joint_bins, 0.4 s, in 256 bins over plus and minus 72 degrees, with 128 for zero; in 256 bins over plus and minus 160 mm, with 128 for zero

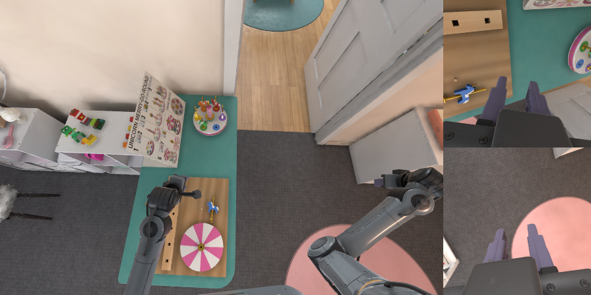R joints 4 5 62 100 -7 -91 -39, 279 -660 234, 13 -22 -97, -29 -94 18, 30. L joints -22 6 -16 121 1 -73 84, 368 137 204, 40 -14 -91, 84 -34 42, 30. Torso joints 673. Base. Head -6 69. Camera 216 -5 960, 36 -4 -93, -10 -100 0

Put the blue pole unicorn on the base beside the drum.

128 128 128 128 128 128 128 82 128 128 128 128 128 128 128 82 128 128 128 151 128 128
